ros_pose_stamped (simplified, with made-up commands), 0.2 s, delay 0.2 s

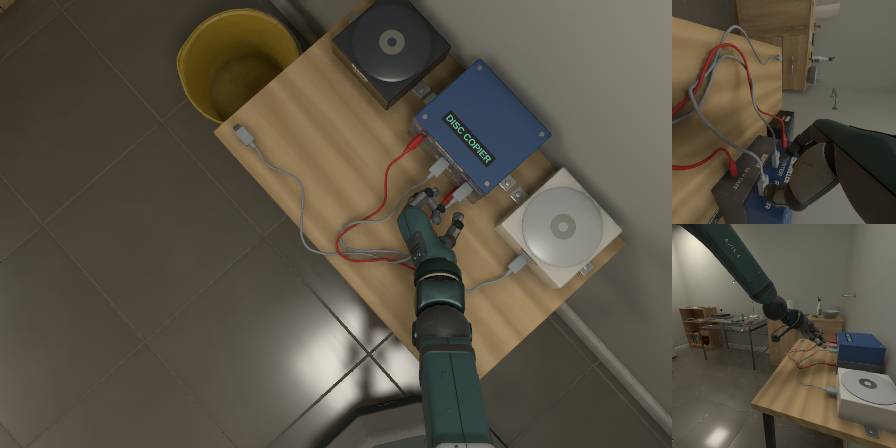R -120 -643 114, -64 -40 -66, 51 -86 2, 21, tips 15 22 124, 15 72 126, 6 43 74. Base. Camera 78 -536 1373, -3 -9 -100, -98 22 1
pose: {position: {x: -0.1203, y: -0.6429, z: 0.1140}, orientation: {x: 0.878, y: 0.238, z: -0.397, w: 0.119}}
gripper: {position: 0.0205}
thumb: {thumb_x: 0.0150, thumb_y: 0.0220, thumb_z: 0.1239}
index: {index_x: 0.0154, index_y: 0.0719, index_z: 0.1255}
middle: {middle_x: 0.0065, middle_y: 0.0433, middle_z: 0.0739}
base: {forward: 0.0000, left: 0.0000, turn_left: 0.000}

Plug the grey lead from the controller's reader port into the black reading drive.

pose: {position: {x: -0.0596, y: -0.6636, z: 0.1451}, orientation: {x: 0.942, y: 0.140, z: -0.259, w: 0.161}}
gripper: {position: 0.0201}
thumb: {thumb_x: 0.0152, thumb_y: 0.0222, thumb_z: 0.1239}
index: {index_x: 0.0154, index_y: 0.0718, index_z: 0.1251}
middle: {middle_x: 0.0065, middle_y: 0.0435, middle_z: 0.0735}
